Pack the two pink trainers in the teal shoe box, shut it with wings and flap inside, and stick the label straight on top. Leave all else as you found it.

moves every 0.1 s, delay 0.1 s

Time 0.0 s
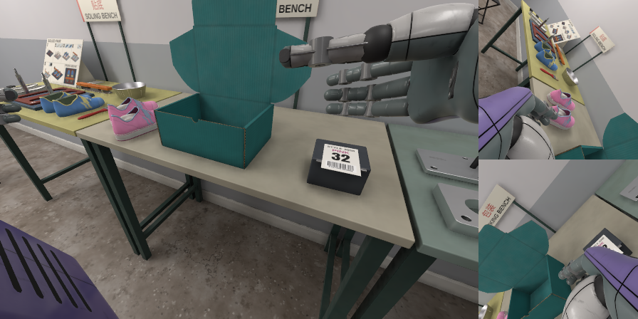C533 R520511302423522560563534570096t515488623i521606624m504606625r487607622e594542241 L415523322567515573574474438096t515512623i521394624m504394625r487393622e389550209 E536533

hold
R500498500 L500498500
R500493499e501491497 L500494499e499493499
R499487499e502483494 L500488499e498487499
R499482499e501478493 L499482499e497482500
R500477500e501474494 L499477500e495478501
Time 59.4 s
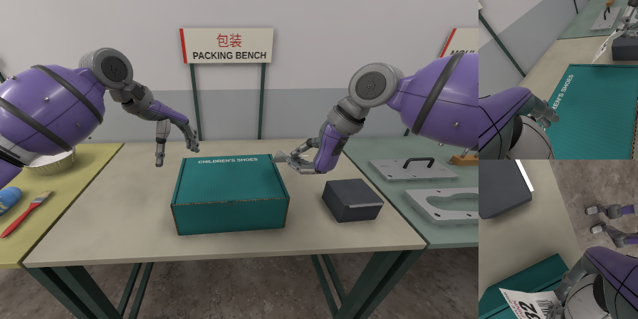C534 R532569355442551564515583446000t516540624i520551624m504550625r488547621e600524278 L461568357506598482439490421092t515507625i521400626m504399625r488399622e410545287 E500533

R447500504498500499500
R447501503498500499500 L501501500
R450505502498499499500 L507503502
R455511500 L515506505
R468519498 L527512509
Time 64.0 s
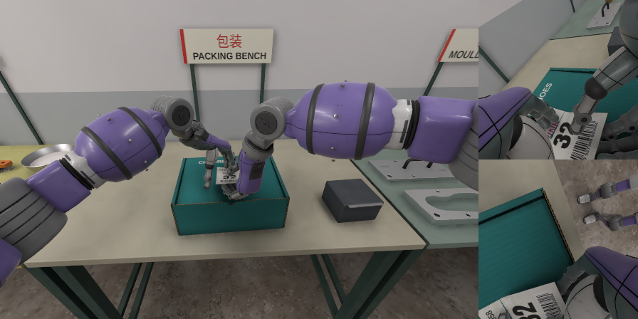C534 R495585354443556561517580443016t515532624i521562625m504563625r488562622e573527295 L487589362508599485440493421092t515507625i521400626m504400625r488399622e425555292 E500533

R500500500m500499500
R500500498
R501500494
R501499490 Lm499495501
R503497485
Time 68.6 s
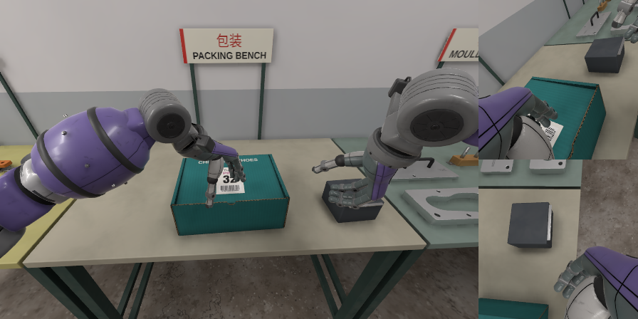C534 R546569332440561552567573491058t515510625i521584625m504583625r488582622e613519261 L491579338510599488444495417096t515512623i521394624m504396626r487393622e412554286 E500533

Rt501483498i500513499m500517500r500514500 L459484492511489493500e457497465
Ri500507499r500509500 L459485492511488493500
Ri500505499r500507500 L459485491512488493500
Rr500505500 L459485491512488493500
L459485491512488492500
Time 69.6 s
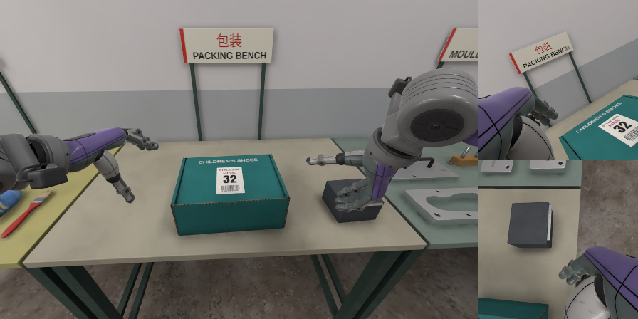C534 R546569332440561552567573491096t516488623i521606624m504606625r487607622e613519261 L449561331529588539488543411096t515512623i521394624m504394625r487393622e376546241 E500533

L495499499
hold
hold
hold
hold
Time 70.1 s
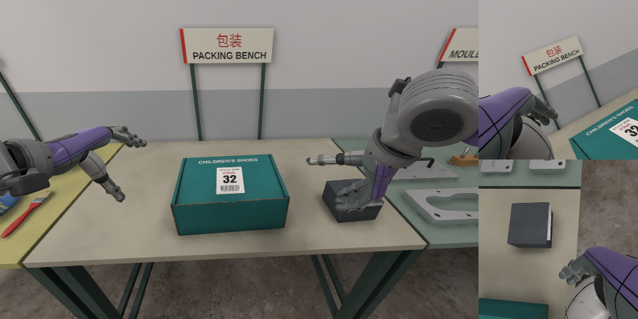C534 R546569332440561552567573491096t516488623i521606624m504606625r487607622e613519261 L446560330529586543492547412096t515512623i521394624m504394625r487393622e375543237 E500533

hold
hold
hold
hold
hold
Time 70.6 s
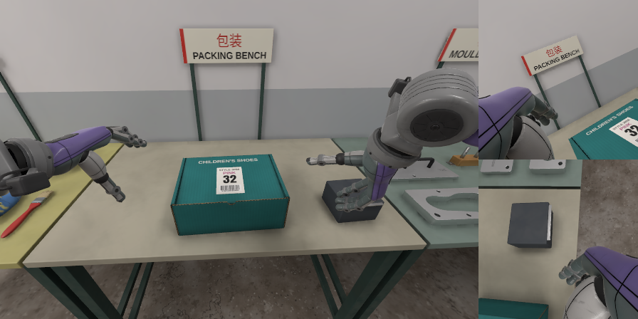C534 R546569332440561552567573491096t516488623i521606624m504606625r487607622e613519261 L446560330529586543492547412096t515512623i521394624m504394625r487393622e375543237 E500533

done
